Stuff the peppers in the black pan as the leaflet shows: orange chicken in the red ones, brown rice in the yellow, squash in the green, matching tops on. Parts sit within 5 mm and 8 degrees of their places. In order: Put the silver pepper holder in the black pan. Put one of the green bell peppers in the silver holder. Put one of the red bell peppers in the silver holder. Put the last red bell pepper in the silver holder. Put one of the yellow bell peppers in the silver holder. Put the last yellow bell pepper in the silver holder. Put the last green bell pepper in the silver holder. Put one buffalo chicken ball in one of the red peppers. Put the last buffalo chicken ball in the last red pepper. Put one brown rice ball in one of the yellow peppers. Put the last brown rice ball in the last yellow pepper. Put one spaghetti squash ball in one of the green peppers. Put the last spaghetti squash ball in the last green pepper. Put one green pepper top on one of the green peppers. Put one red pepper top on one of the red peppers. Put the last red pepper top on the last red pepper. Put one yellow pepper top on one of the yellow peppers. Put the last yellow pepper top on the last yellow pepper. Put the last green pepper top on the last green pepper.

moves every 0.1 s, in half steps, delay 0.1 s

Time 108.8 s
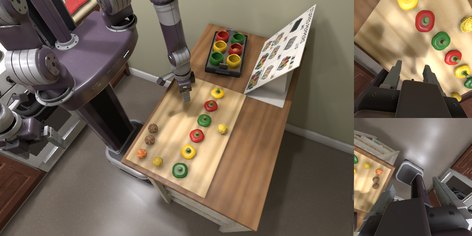C559 R399633309500600500403500475094e397522354 L501679386508600502517500401055e481557404

L424502412
L426502413497502501500
L426504413
L426506413
L424506412498502504500
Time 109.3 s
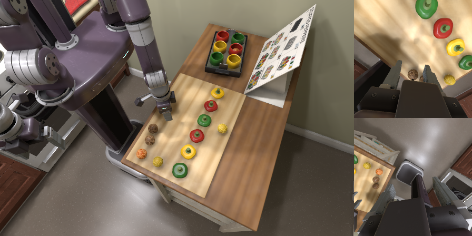C559 R399633309500600500403500475094e397522354 L482680364508600502515501401055e466560390

L426508413
L426510413497504501500
L426514413
L429518417
L433526421
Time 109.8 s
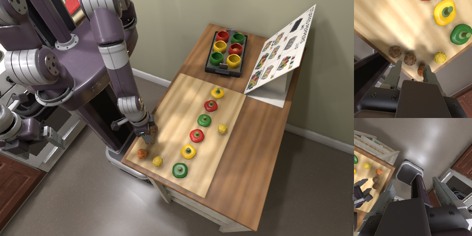C559 R399633309500600500403500475094e397522354 L463683341508600501513500401055e453567379

L449528439
L468528463499502502500
L484522483
hold
L500502500497500501500
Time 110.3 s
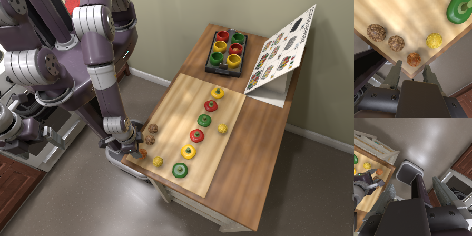C559 R399633309500600500403500475094e397522354 L454690330507600502512501401055e446578372

hold
hold
L499498502
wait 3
L501506503
L499516502
